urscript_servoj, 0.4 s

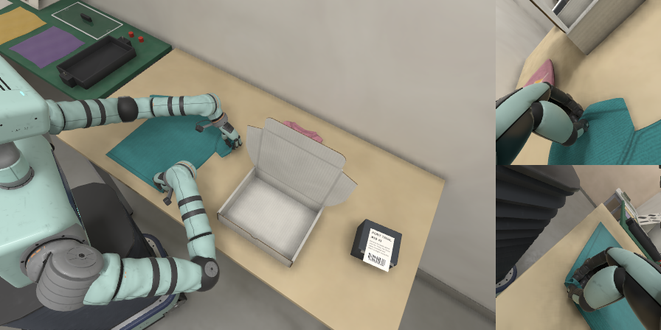R joints 56 31 -57 111 102 -85 -11, 341 30 811, 0 0 -100, -40 92 0, 0, tips 14 37 100, 17 49 103, 3 51 102. L joints 64 26 -35 61 86 -74 -7, 643 77 811, 0 0 -100, -56 83 0, 0, tips 14 -38 100, 17 -50 103, 4 -49 102. Torso joints 202. Base. Camera 282 -523 1745, 33 44 -84, 84 -54 5
servoj([0.9847, 0.5362, -0.9943, 1.9343, 1.7836, -1.4818, -0.1955]) # right
rq_move(254) # right
set_thumb([0.014, 0.037, 0.100]) # right
set_index([0.017, 0.049, 0.103]) # right
set_middle([0.003, 0.051, 0.102]) # right
servoj([1.1252, 0.4534, -0.6193, 1.0590, 1.5010, -1.2873, -0.1223]) # left
rq_move(255) # left
set_thumb([0.014, -0.038, 0.100]) # left
set_index([0.017, -0.050, 0.103]) # left
set_middle([0.004, -0.049, 0.102]) # left
set_torso([0.202])
set_base([0.000, 0.000, 0.0000])

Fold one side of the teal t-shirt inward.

servoj([0.9883, 0.5222, -1.0022, 1.9279, 1.7725, -1.4802, -0.1864]) # right
rq_move(255) # right
set_thumb([0.017, 0.055, 0.091]) # right
set_index([0.017, 0.033, 0.097]) # right
set_middle([0.004, 0.043, 0.101]) # right
servoj([1.1122, 0.4664, -0.6179, 1.0823, 1.5036, -1.2917, -0.1155]) # left
set_thumb([0.015, -0.051, 0.094]) # left
set_index([0.017, -0.036, 0.098]) # left
set_middle([0.003, -0.044, 0.101]) # left
